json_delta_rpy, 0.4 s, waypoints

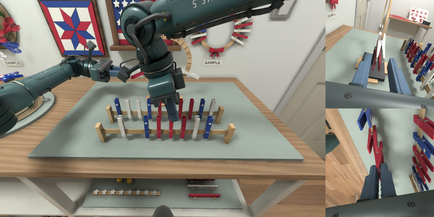R 385 -28 965, -1 -29 -96, 100 -1 0, 6. L 622 138 986, -1 -99 -11, -100 1 0, 29. Base. Camera 117 0 1185, 80 0 -60, 0 -100 0

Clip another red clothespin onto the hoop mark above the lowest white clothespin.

{"right": {"position": {"x": 20.0, "y": -20.0, "z": 60.0}, "rotation": {"roll": 11.5, "pitch": -0.1, "yaw": 0.0}, "grip": 0.00}, "left": {"position": {"x": -40.0, "y": 19.9, "z": 0.0}, "rotation": {"roll": 12.0, "pitch": 0.0, "yaw": -0.3}}, "base": {"forward": 0.1, "left": 0.2, "turn_left": 0.0}}
